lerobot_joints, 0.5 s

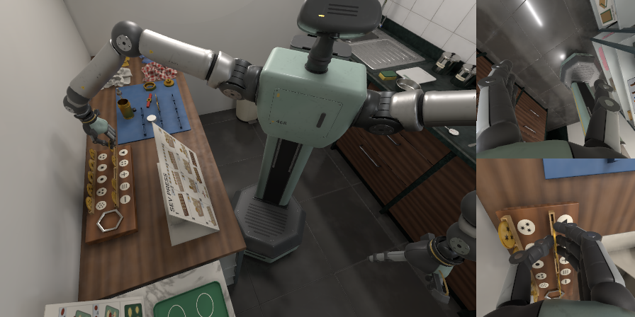R joints -27 116 -46 70 -23 49 -34, 243 -778 895, -7 11 -99, -59 79 13, 0, tips 0 -10 145, 23 6 146, 0 6 146, -23 5 147. L joints -23 131 17 121 -59 25 -127, 435 372 1035, 0 0 -100, 0 -100 0, 126, tips 0 76 145, 23 -74 147, 0 -74 147, -23 -74 147. Torso joints 736. Base. Camera 730 -34 1706, -59 -16 -79, -32 95 4
{"right_j1.pos": -27.2, "right_j2.pos": 116.3, "right_j3.pos": -45.6, "right_j4.pos": 70.0, "right_j5.pos": -23.3, "right_j6.pos": 49.1, "right_j7.pos": -34.4, "right_grip.pos": 0, "right_thumb_x.pos": 0.0, "right_thumb_y.pos": -9.9, "right_thumb_z.pos": 144.8, "right_index_x.pos": 23.0, "right_index_y.pos": 5.7, "right_index_z.pos": 146.3, "right_middle_x.pos": 0.0, "right_middle_y.pos": 6.2, "right_middle_z.pos": 146.0, "right_ring_x.pos": -23.0, "right_ring_y.pos": 5.1, "right_ring_z.pos": 146.7, "left_j1.pos": -23.0, "left_j2.pos": 131.0, "left_j3.pos": 16.9, "left_j4.pos": 121.4, "left_j5.pos": -59.3, "left_j6.pos": 25.2, "left_j7.pos": -127.0, "left_grip.pos": 100, "left_thumb_x.pos": 0.0, "left_thumb_y.pos": 75.7, "left_thumb_z.pos": 144.9, "left_index_x.pos": 23.0, "left_index_y.pos": -74.1, "left_index_z.pos": 146.5, "left_middle_x.pos": 0.0, "left_middle_y.pos": -74.1, "left_middle_z.pos": 146.5, "left_ring_x.pos": -23.0, "left_ring_y.pos": -74.1, "left_ring_z.pos": 146.5, "t1.pos": 736.1, "forward.pos": 0.0, "left.pos": 0.0, "turn_left.pos": 0.0}

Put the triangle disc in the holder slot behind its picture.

{"right_j1.pos": -27.4, "right_j2.pos": 114.7, "right_j3.pos": -45.4, "right_j4.pos": 70.9, "right_j5.pos": -22.3, "right_j6.pos": 45.4, "right_j7.pos": -34.9, "right_grip.pos": 0, "right_thumb_x.pos": 0.0, "right_thumb_y.pos": 0.3, "right_thumb_z.pos": 140.0, "right_index_x.pos": 23.0, "right_index_y.pos": -1.7, "right_index_z.pos": 142.8, "right_middle_x.pos": 0.0, "right_middle_y.pos": 2.6, "right_middle_z.pos": 144.3, "right_ring_x.pos": -23.0, "right_ring_y.pos": -1.7, "right_ring_z.pos": 143.7, "left_j1.pos": -23.1, "left_j2.pos": 131.0, "left_j3.pos": 16.9, "left_j4.pos": 121.4, "left_j5.pos": -59.3, "left_j6.pos": 25.2, "left_j7.pos": -127.0, "left_grip.pos": 100, "left_thumb_x.pos": 0.0, "left_thumb_y.pos": 75.7, "left_thumb_z.pos": 144.9, "left_index_x.pos": 23.0, "left_index_y.pos": -74.1, "left_index_z.pos": 146.5, "left_middle_x.pos": 0.0, "left_middle_y.pos": -74.1, "left_middle_z.pos": 146.5, "left_ring_x.pos": -23.0, "left_ring_y.pos": -74.1, "left_ring_z.pos": 146.5, "t1.pos": 736.1, "forward.pos": -0.1, "left.pos": 0.0, "turn_left.pos": 0.0}
